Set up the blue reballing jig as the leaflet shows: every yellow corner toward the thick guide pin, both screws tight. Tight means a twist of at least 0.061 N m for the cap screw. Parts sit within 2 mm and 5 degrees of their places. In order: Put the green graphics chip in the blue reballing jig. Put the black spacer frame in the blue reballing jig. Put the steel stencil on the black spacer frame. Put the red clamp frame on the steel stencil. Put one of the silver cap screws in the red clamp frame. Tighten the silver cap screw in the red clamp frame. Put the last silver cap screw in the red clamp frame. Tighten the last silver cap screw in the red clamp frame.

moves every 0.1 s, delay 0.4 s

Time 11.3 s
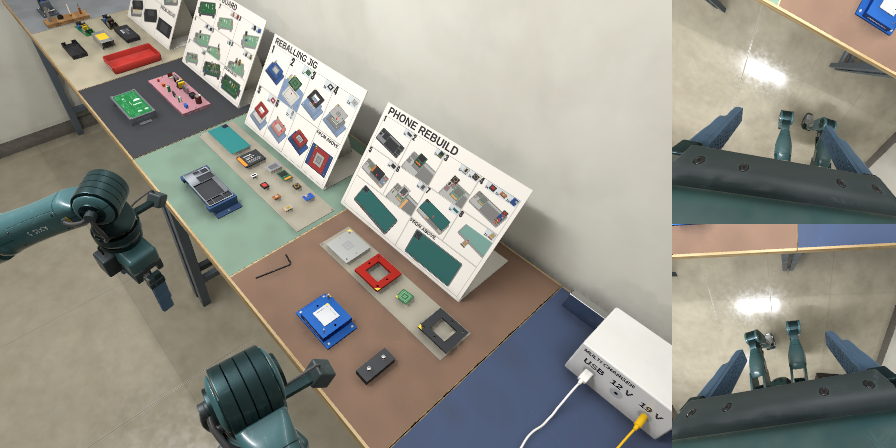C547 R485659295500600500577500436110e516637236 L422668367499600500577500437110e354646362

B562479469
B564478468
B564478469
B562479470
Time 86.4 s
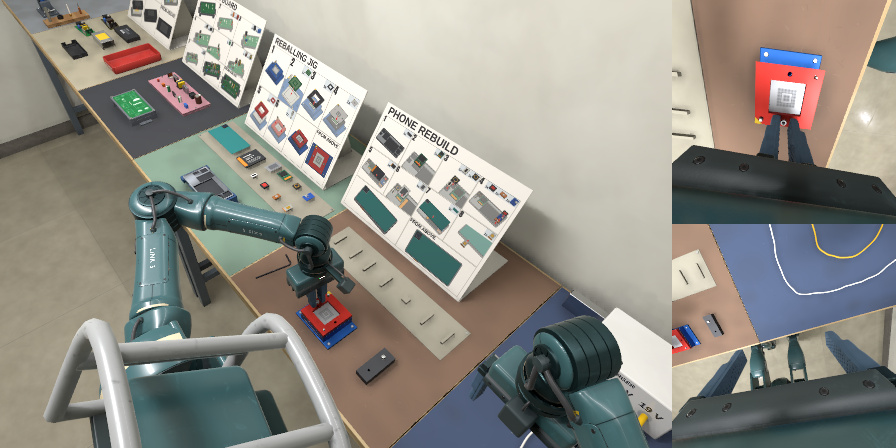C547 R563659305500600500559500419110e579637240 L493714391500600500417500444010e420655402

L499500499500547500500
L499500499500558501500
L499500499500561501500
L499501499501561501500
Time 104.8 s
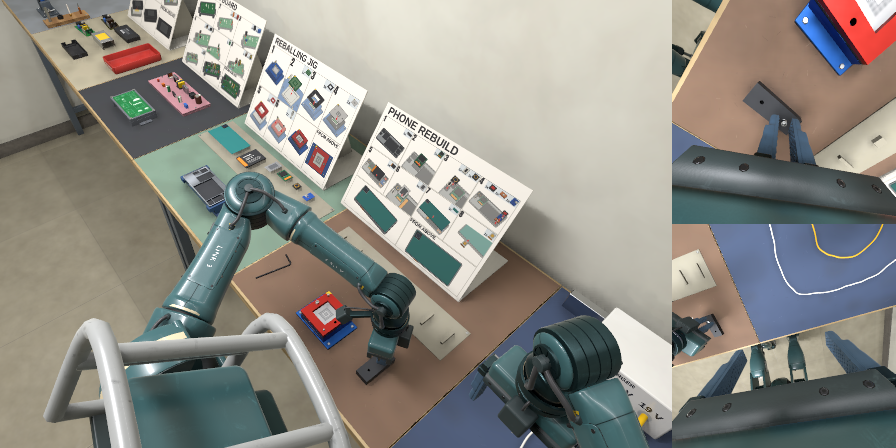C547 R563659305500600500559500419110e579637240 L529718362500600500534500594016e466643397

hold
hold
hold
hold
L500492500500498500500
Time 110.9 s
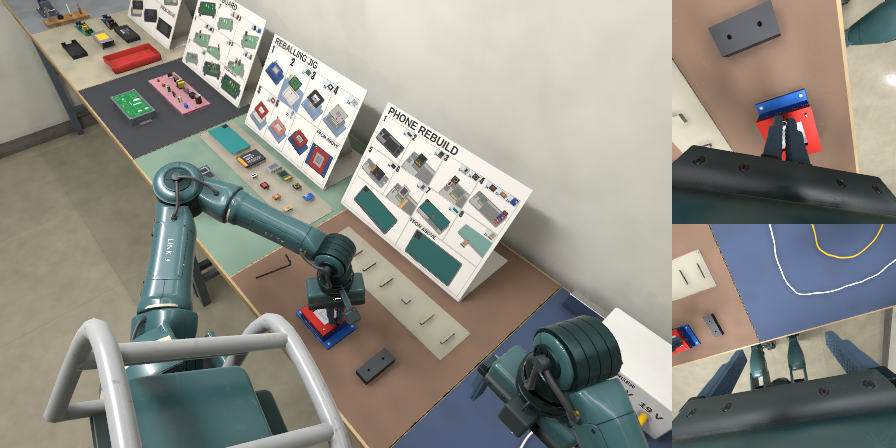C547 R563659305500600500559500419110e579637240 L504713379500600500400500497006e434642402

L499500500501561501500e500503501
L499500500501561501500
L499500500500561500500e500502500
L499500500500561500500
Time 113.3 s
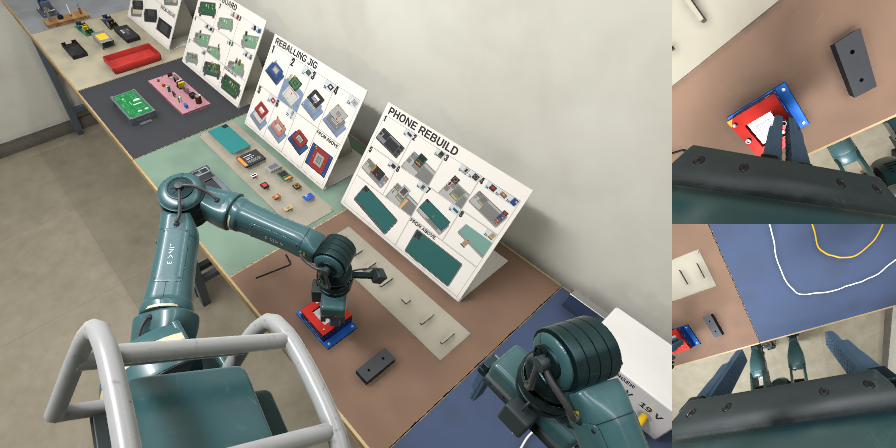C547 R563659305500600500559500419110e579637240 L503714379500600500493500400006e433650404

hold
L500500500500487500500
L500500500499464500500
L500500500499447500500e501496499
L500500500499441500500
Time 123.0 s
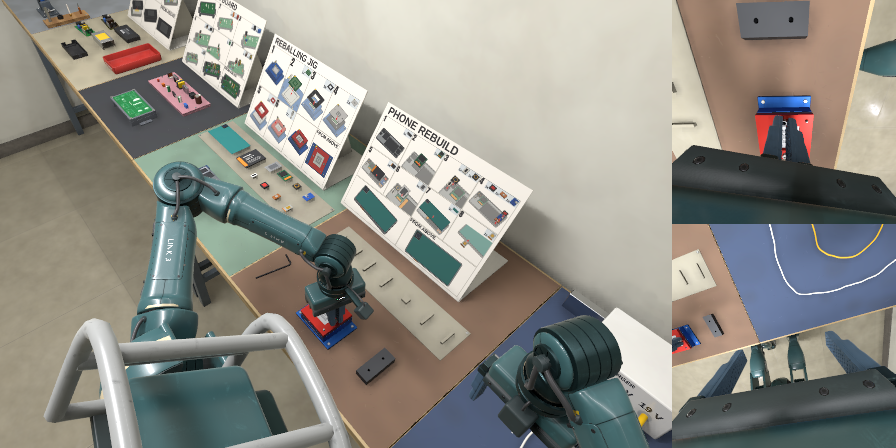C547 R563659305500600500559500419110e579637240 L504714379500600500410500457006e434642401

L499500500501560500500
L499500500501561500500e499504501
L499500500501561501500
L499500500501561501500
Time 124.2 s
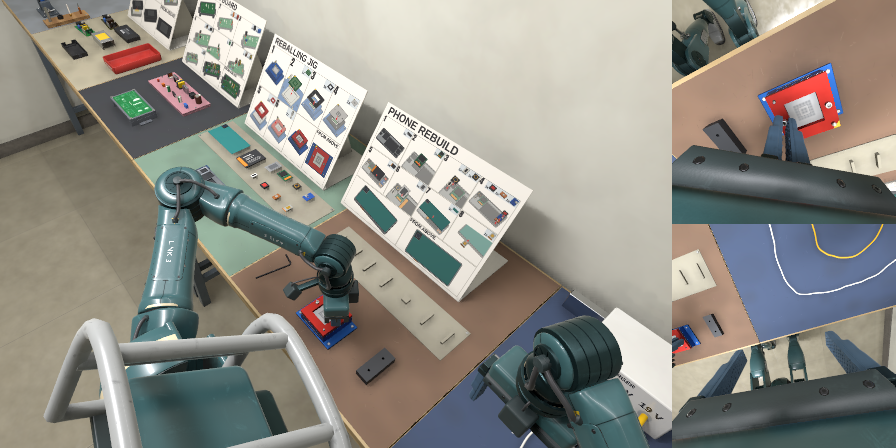C547 R563659305500600500559500419110e579637240 L504714379501600500495500600006e433646403

L499500500501560500500
L499500501501560500500e500502500
L499500501501561501500
L499500501501561501500
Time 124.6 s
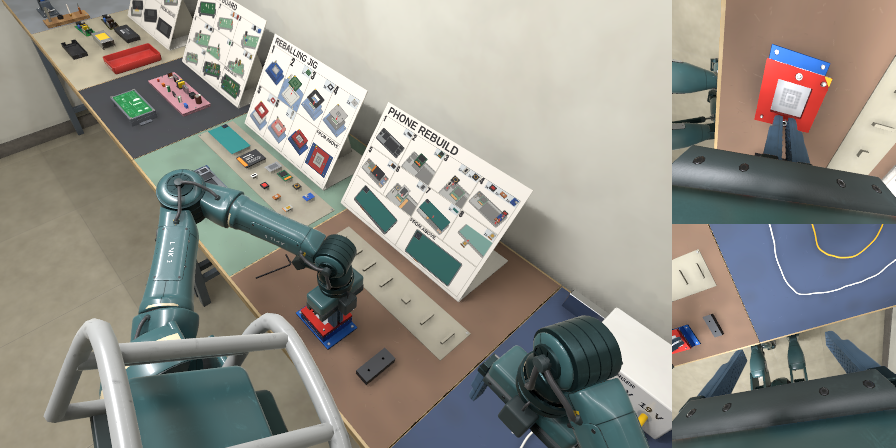C547 R563659305500600500559500419110e579637240 L504714379500600500580500560006e434648403

L500500500501561500500
L500500500501560500500e501500500
L500500500501560500500
L500500500501561500500
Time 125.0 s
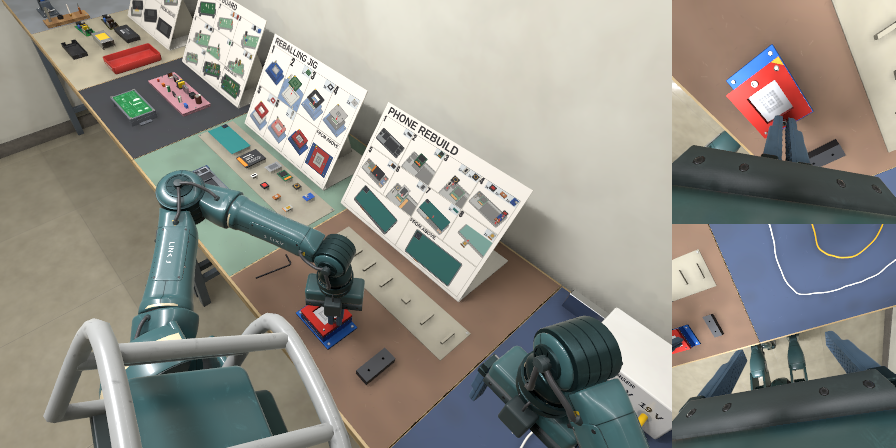C547 R563659305500600500559500419110e579637240 L504714379501600499599499488006e433649403

L500500500501557500500
L500500500500536500500
L500500500500514500500
hold
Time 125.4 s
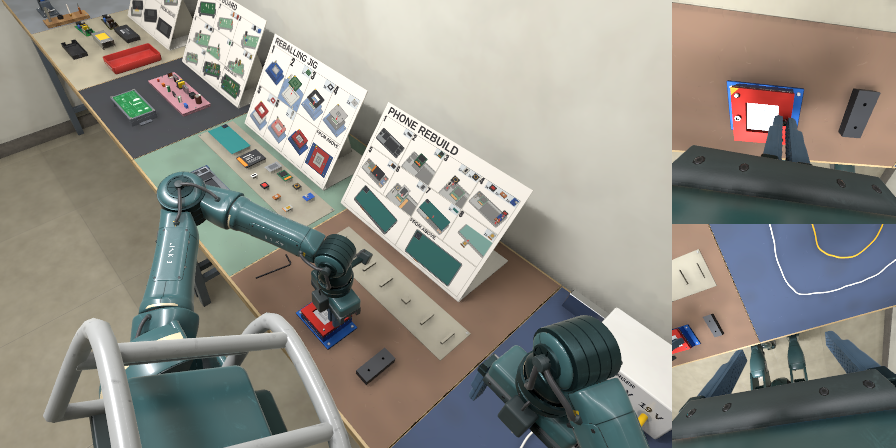C547 R563659305500600500559500419110e579637240 L503714379500600500554500416006e433650404

hold
L500500500500500500515
L500500500500500500506
hold
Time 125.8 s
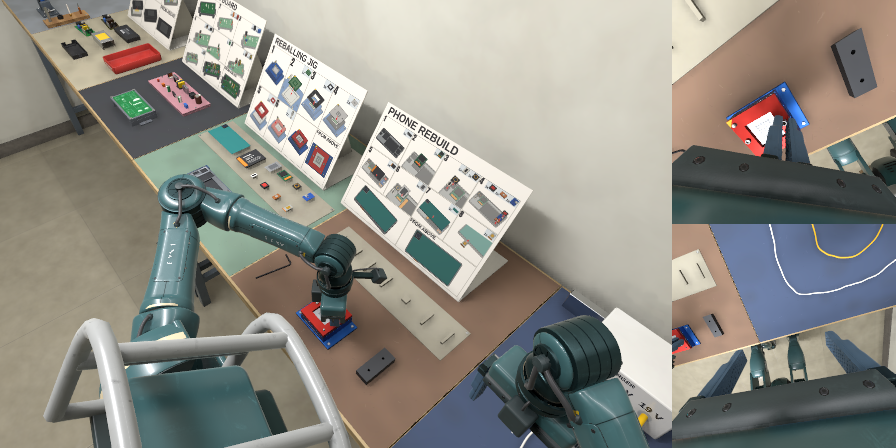C547 R563659305500600500559500419110e579637240 L503714379500600500492500400006e433651404

hold
L500500500500496500500e501496499
L500500500500476500500e501495499
L500500500500454500500
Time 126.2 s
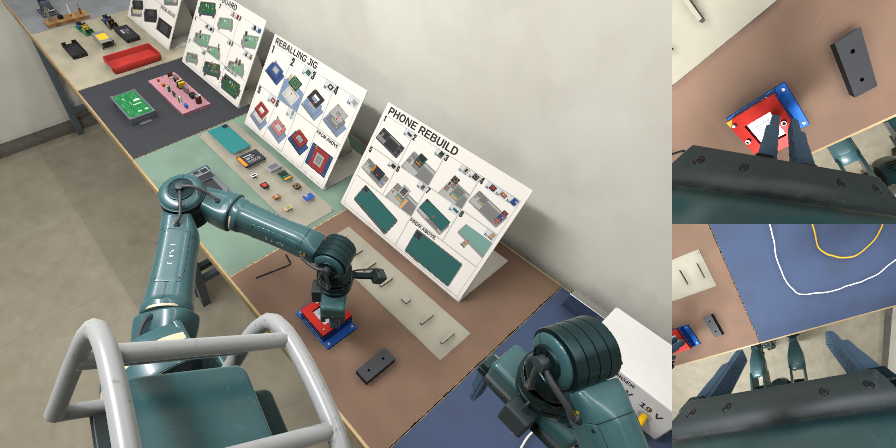C547 R563659305500600500559500419110e579637240 L503714379500600500492500400012e433651404

L500500500499442500500
L500500500499439500500e500497499
L500500500499439500500
L500499500500440500500
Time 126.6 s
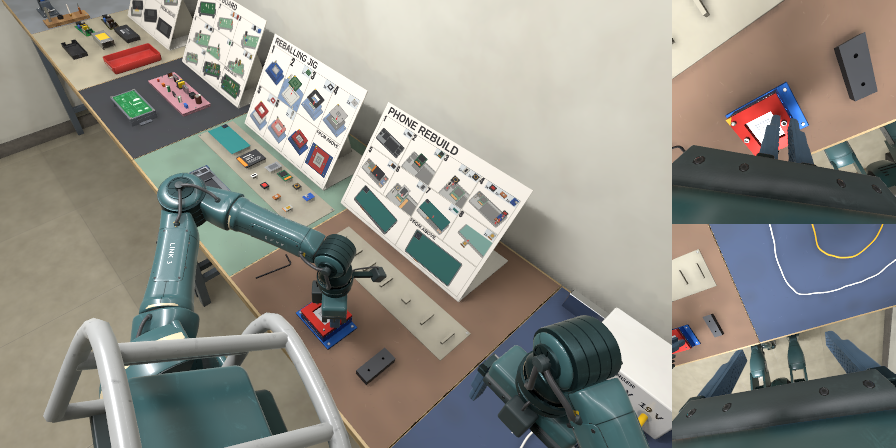C547 R563659305500600500559500419110e579637240 L503714379500600500498500400012e433650404

L500499500500439500500e501495499
L500500500499439500500
L500500500499440500500
L500500500499440500500e500496499
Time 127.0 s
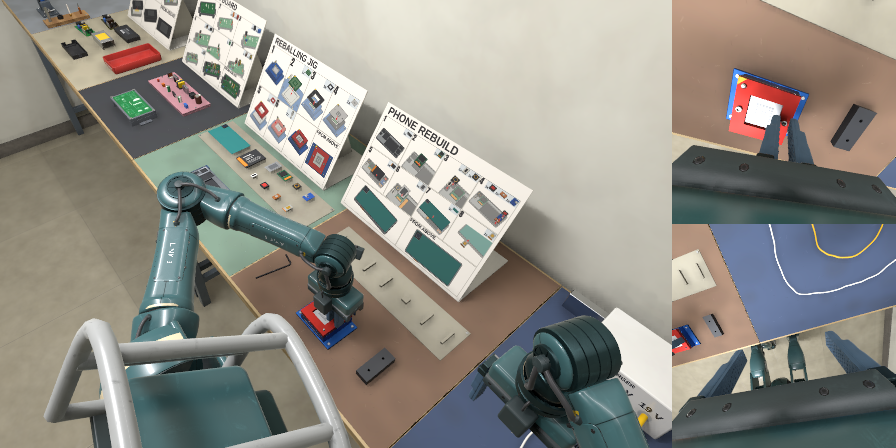C547 R563659305500600500559500419110e579637240 L503714379500600500579500438012e433649403

L500500500500440500500
L500500500500439500500
L500501500500439500500
L500500500500439500500e500495499
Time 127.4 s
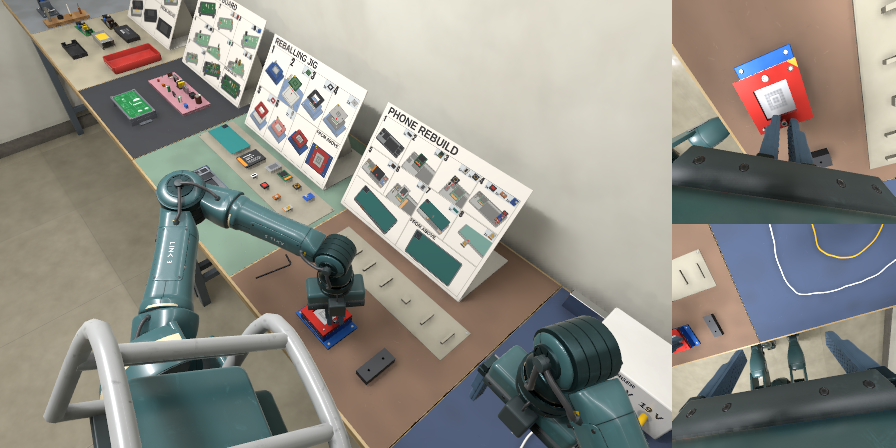C547 R563659305500600500559500419110e579637240 L503714379500600500599500510012e434648403

L500500500500440500500
L500500500499440499500
L500500500499440499500e498496499
L500500500500439500500
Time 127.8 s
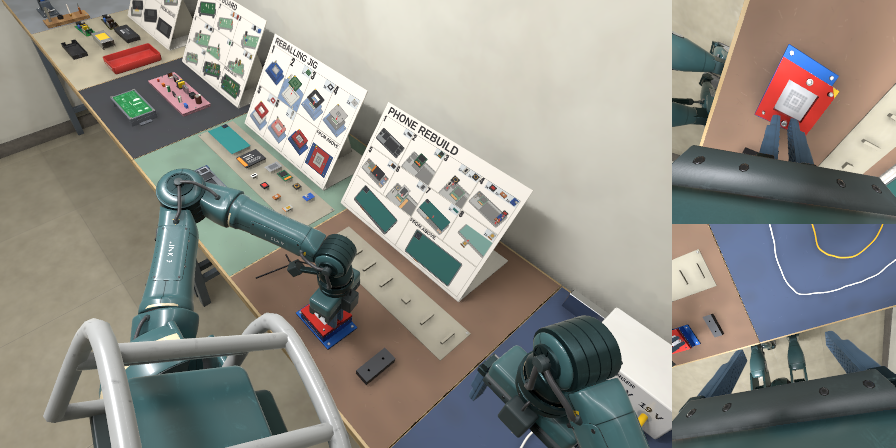C547 R563659305500600500559500419110e579637240 L503714379500600500547500588012e434647403

L500500500500439500500
L500500500499439500500e501494498
L500500500499440500500
L500499500500440500500
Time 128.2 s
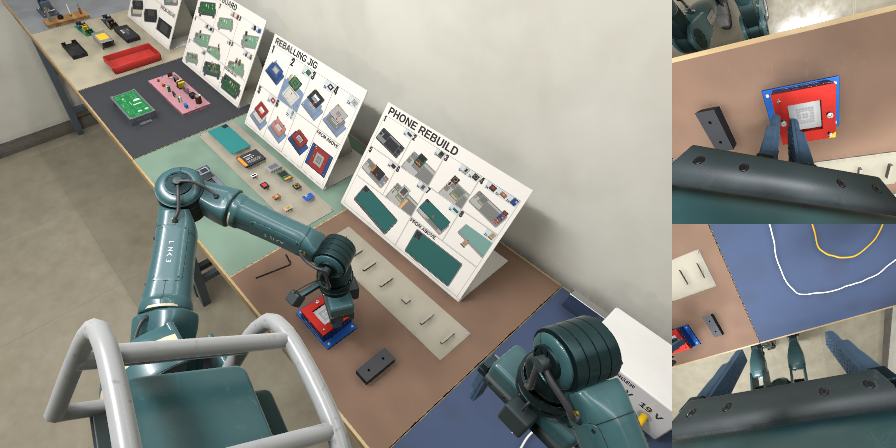C547 R563659305500600500559500419110e579637240 L503714379500600500463501593012e433646403

L500500500500440500500
L500500500499444500500e500496499
L500500500499464500500
L500500500500486500488
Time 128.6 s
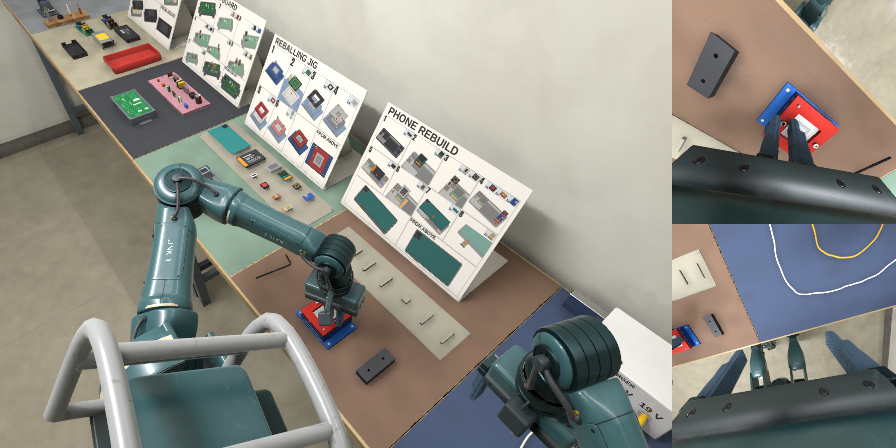C547 R563659305500600500559500419110e579637240 L504714379500600500405500531012e434643402

hold
L500500500500500500500
hold
L499500500500504500500
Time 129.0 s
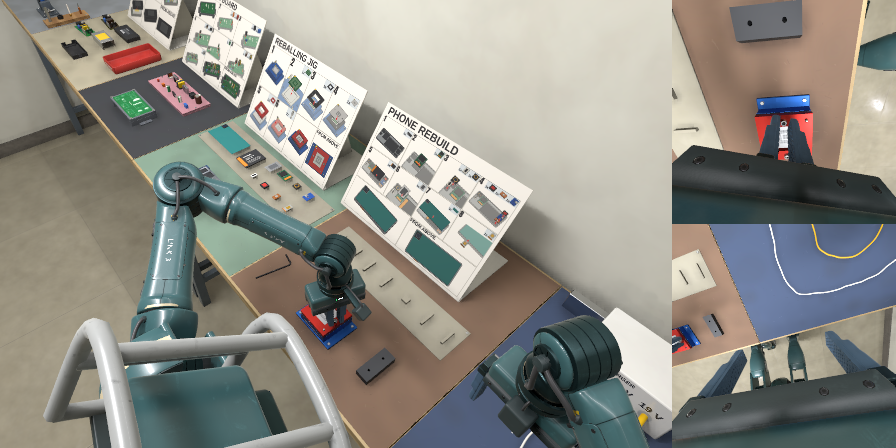C547 R563659305500600500559500419110e579637240 L504714379500600500409500459012e434642402

L499500500500524500500
L499500500500546500500
L500500500501558501500e501502501
L500500500501561501500
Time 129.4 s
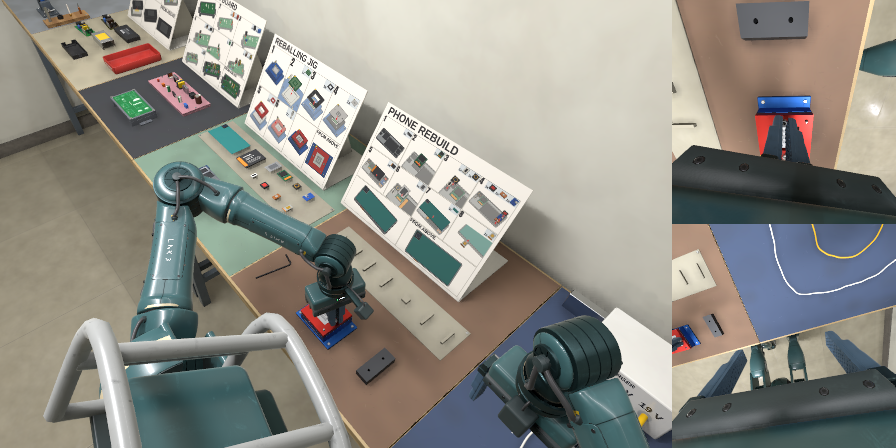C547 R563659305500600500559500419110e579637240 L504714379500600500410500457006e434642402

L499500500501561500500
L499500500500561500500e498504501
L499500500500561500500
L499500500501561500500
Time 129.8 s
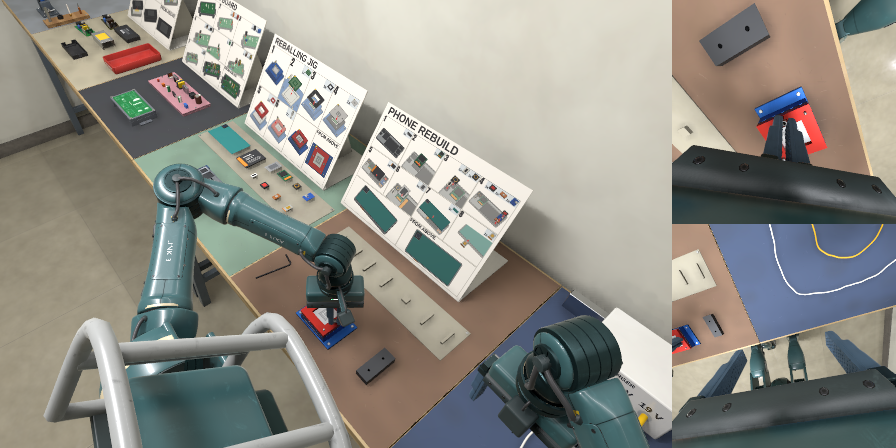C547 R563659305500600500559500419110e579637240 L504714379501600500400501499006e434643402

L499500500501560500500e501503500
L499500500501560501500
L499500500501561501500
L499500500500561500500e501503500
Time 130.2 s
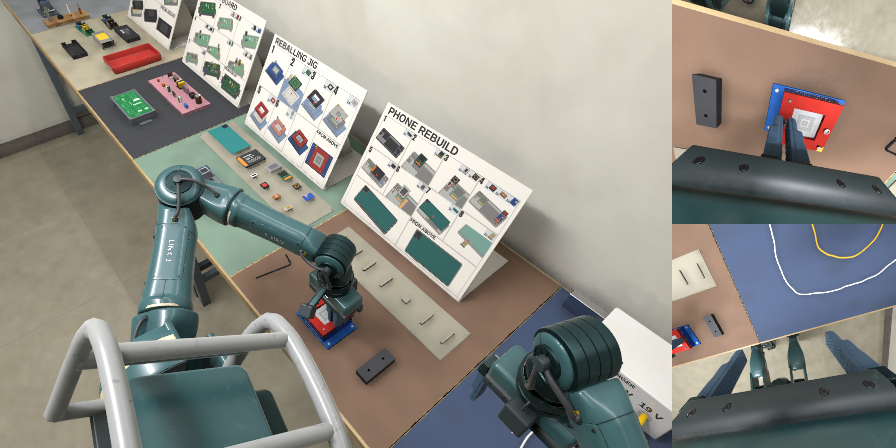C547 R563659305500600500559500419110e579637240 L504714379500600500444500583006e434645402

L499500500500560500500
L499500500501560500500
L499500500501561500500e499504501
L499500500501560501500
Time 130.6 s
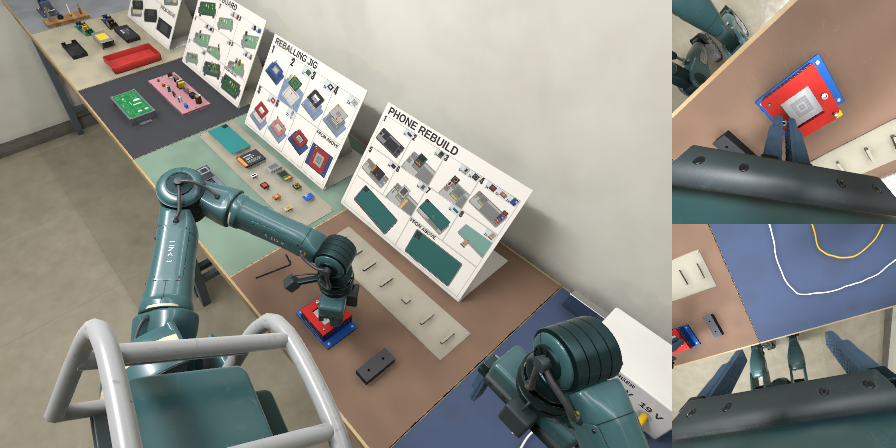C547 R563659305500600500559500419110e579637240 L504714379500600500517500599006e434647403

L499500500501560501500
L499500500501561501500e501501500
L499500500500561500500
L500500500500560500500
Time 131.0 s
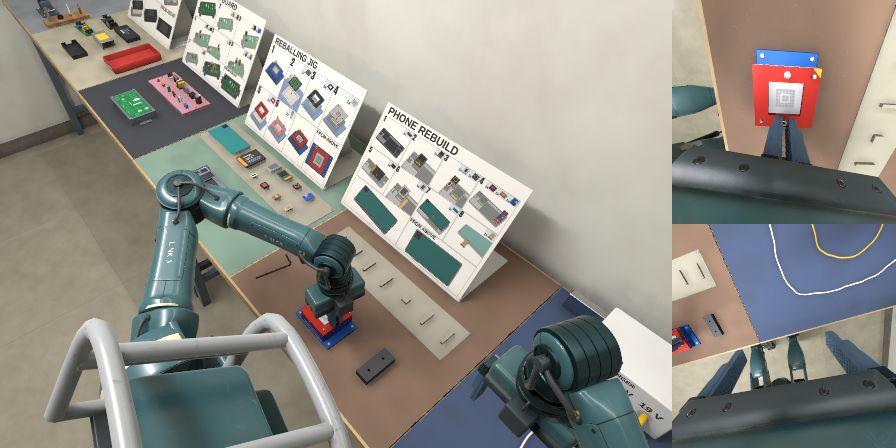C547 R563659305500600500559500419110e579637240 L504714379501600500591499541006e433648403

L500500500501560501500e501502501
L500500500501560500500
L500500500501561500500e500500500
L500500500500557500500
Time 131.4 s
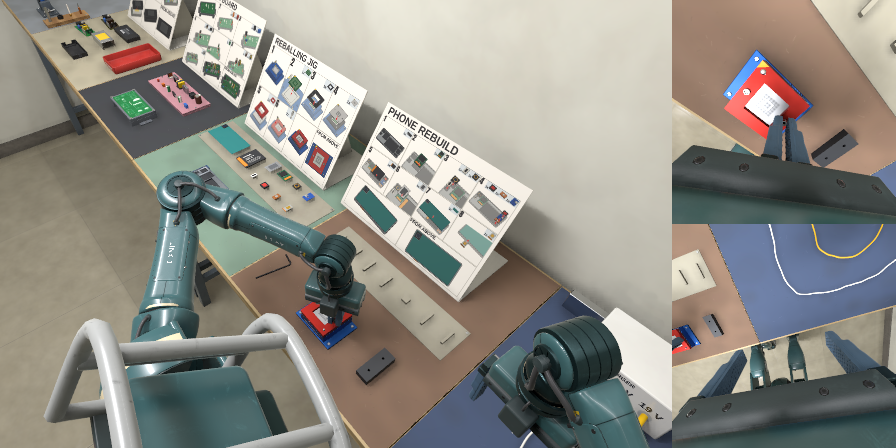C547 R563659305500600500559500419110e579637240 L504714379500600500594500466006e433649403

L500500500501537500500
hold
L500500500500502500500
hold
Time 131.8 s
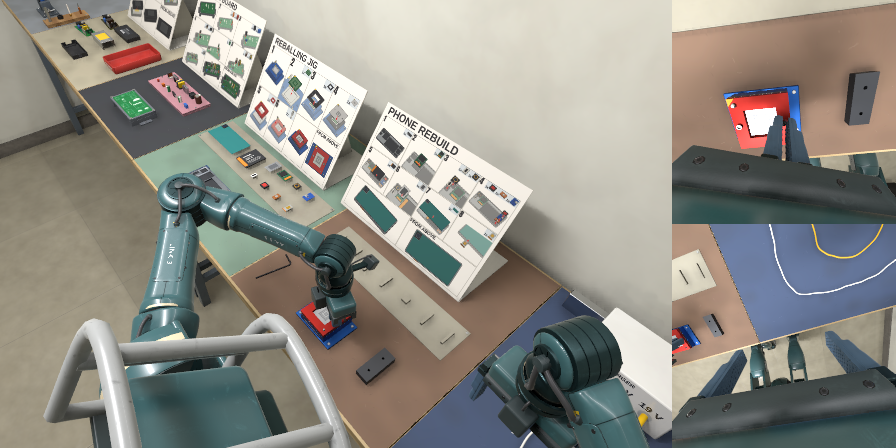C547 R563659305500600500559500419110e579637240 L504714379500600500535500406006e433650404

hold
L500500500500500500514
L500500500500500500506
L500500500500496500500
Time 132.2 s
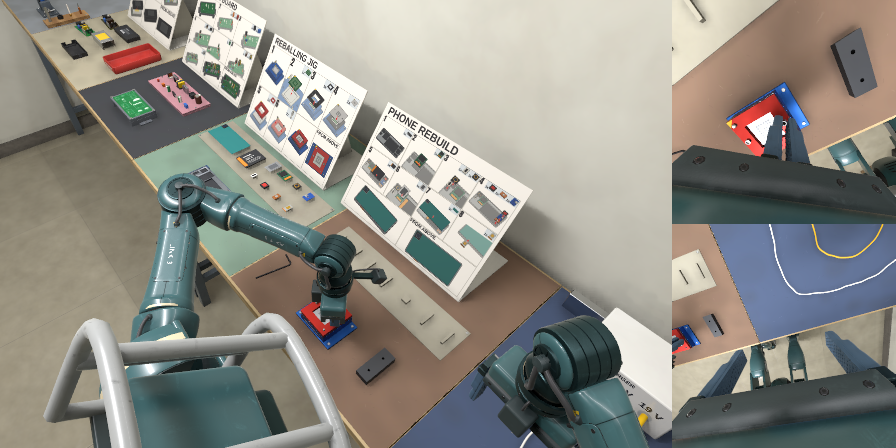C547 R563659305500600500559500419110e579637240 L504714379500600500492500400006e433651404

L500500500500476500500
L500500500500454500500e499497500
L500500500499442500500
L500500500499440500500
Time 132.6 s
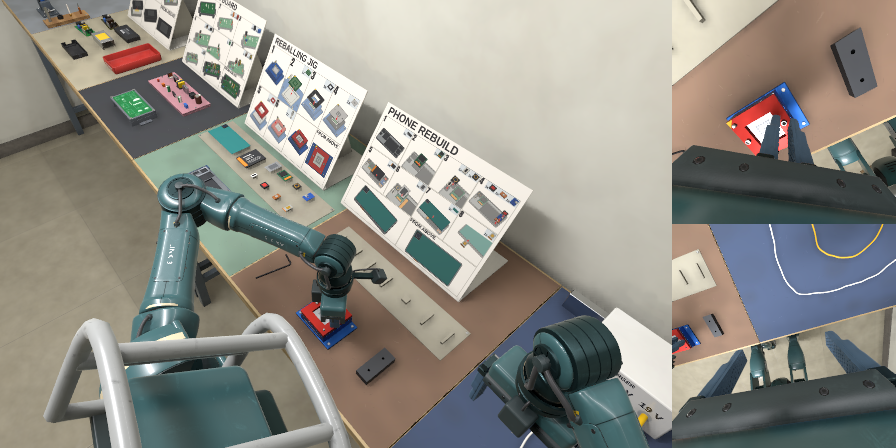C547 R563659305500600500559500419110e579637240 L504714379500600500492500400012e433651404

L500501500499439500500e500496499
L500500500499439500500
L500499500499440500500
L500500500500440500500e501495499
